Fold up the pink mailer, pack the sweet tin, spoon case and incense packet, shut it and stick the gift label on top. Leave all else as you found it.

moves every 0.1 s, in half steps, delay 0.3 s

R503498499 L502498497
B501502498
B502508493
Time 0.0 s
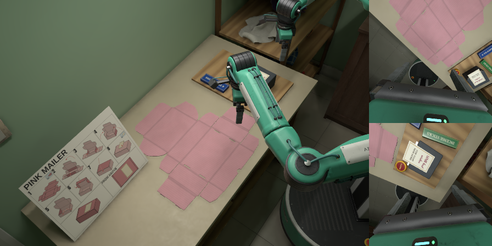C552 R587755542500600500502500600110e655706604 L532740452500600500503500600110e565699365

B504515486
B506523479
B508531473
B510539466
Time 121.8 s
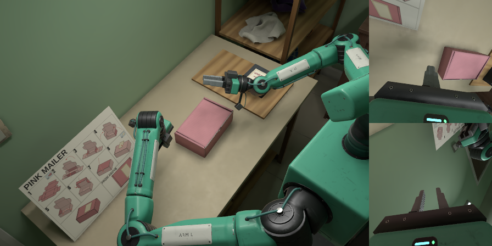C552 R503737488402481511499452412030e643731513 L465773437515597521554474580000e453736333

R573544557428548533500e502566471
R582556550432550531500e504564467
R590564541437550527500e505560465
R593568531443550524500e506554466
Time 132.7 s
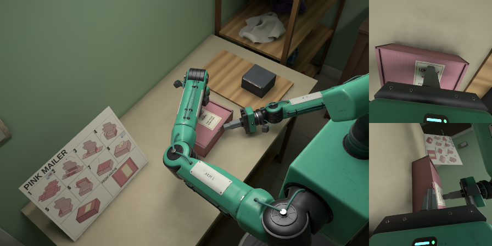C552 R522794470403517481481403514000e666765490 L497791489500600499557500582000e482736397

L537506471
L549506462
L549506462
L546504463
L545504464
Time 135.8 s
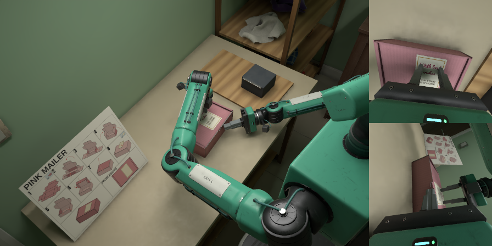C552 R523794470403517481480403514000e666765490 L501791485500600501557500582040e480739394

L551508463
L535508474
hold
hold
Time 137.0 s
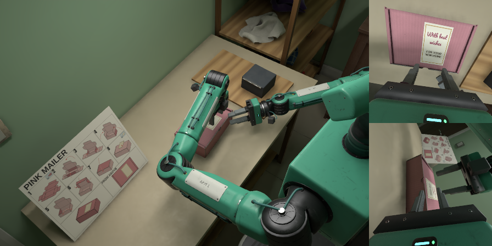C552 R530785476403517481480403514040e673755494 L514779473500600500557500582060e475739388

R546448563 L440454410e443452416
R529468537 L442454411498500499500e453466415
R510488511 L445460417e462468420
L462474447e476472448
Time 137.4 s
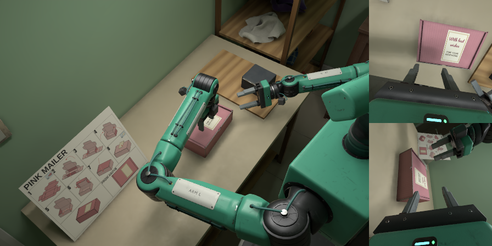C552 R540773490403517481480403514060e683743495 L502768456500600500557500582060e461728373

hold
hold
hold
R501498498
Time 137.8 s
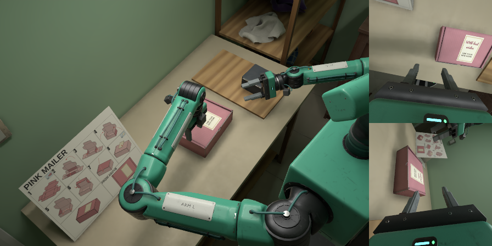C552 R543769495403517481480403514060e686739495 L491760441500600500557500582060e453721357

hold
L499498495
L499498495
hold
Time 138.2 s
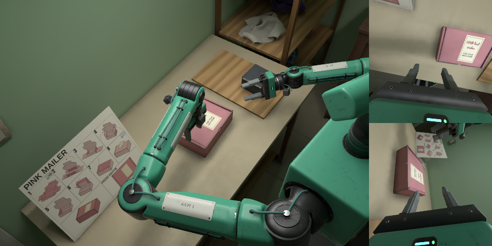C552 R543769495403517481480403514060e686739495 L492760441500600499557500582060e453721357

hold
hold
hold
hold
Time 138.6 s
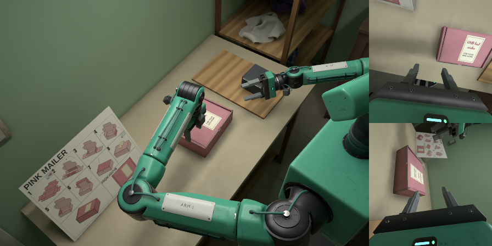C552 R543769495403517481480403514060e686739495 L491760440500600499557500582060e453721357

hold
hold
hold
hold
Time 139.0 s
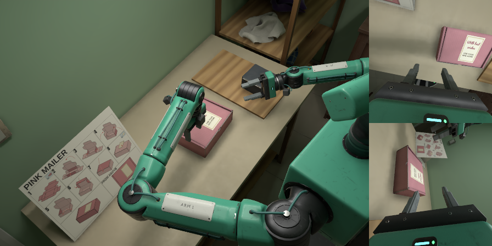C552 R543769495403517481480403514060e686739495 L491760440500600499557500582060e453721357

hold
hold
hold
hold
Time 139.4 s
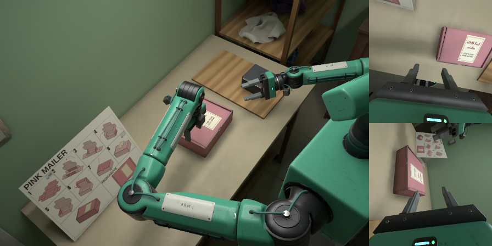C552 R543769495403517481480403514060e686739495 L491760440500600499557500582060e453721357

done
